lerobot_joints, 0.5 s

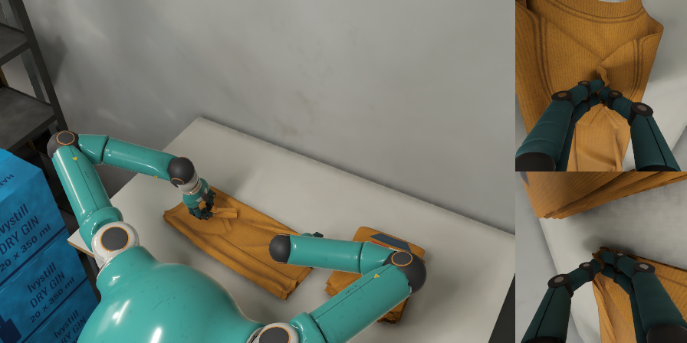R joints 117 51 -90 130 44 -89 -70, 510 -59 30, 68 1 -73, -73 -1 -68, 0, tips 0 -7 146, 12 7 146, -12 6 145. L joints 123 99 -98 137 -102 67 68, 446 287 34, 31 1 -95, 95 0 31, 0, tips 0 6 146, 12 -5 147, -12 -5 147. Torso joints 352. Camera -362 -589 1327, 55 46 -70, 60 -80 -5
{"right_j1.pos": 117.0, "right_j2.pos": 51.4, "right_j3.pos": -89.7, "right_j4.pos": 130.4, "right_j5.pos": 44.0, "right_j6.pos": -89.0, "right_j7.pos": -69.8, "right_grip.pos": 0, "right_thumb_x.pos": 0.0, "right_thumb_y.pos": -7.1, "right_thumb_z.pos": 145.6, "right_index_x.pos": 11.5, "right_index_y.pos": 7.3, "right_index_z.pos": 145.9, "right_middle_x.pos": -11.5, "right_middle_y.pos": 6.3, "right_middle_z.pos": 145.4, "left_j1.pos": 123.3, "left_j2.pos": 99.4, "left_j3.pos": -98.1, "left_j4.pos": 136.8, "left_j5.pos": -101.9, "left_j6.pos": 66.6, "left_j7.pos": 67.5, "left_grip.pos": 0, "left_thumb_x.pos": 0.0, "left_thumb_y.pos": 6.0, "left_thumb_z.pos": 145.7, "left_index_x.pos": 11.5, "left_index_y.pos": -4.9, "left_index_z.pos": 147.3, "left_middle_x.pos": -11.5, "left_middle_y.pos": -4.9, "left_middle_z.pos": 146.8, "t1.pos": 352.5}

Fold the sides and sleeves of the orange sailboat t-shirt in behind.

{"right_j1.pos": 118.1, "right_j2.pos": 52.7, "right_j3.pos": -86.4, "right_j4.pos": 126.8, "right_j5.pos": 55.6, "right_j6.pos": -85.3, "right_j7.pos": -75.7, "right_grip.pos": 32, "right_thumb_x.pos": 0.0, "right_thumb_y.pos": -28.8, "right_thumb_z.pos": 145.5, "right_index_x.pos": 11.5, "right_index_y.pos": 28.4, "right_index_z.pos": 146.7, "right_middle_x.pos": -11.5, "right_middle_y.pos": 28.8, "right_middle_z.pos": 146.5, "left_j1.pos": 123.3, "left_j2.pos": 99.4, "left_j3.pos": -98.1, "left_j4.pos": 136.7, "left_j5.pos": -101.9, "left_j6.pos": 66.6, "left_j7.pos": 67.5, "left_grip.pos": 0, "left_thumb_x.pos": 0.0, "left_thumb_y.pos": -24.6, "left_thumb_z.pos": 125.2, "left_index_x.pos": 11.5, "left_index_y.pos": 21.4, "left_index_z.pos": 132.5, "left_middle_x.pos": -11.5, "left_middle_y.pos": 18.8, "left_middle_z.pos": 133.3, "t1.pos": 352.5}
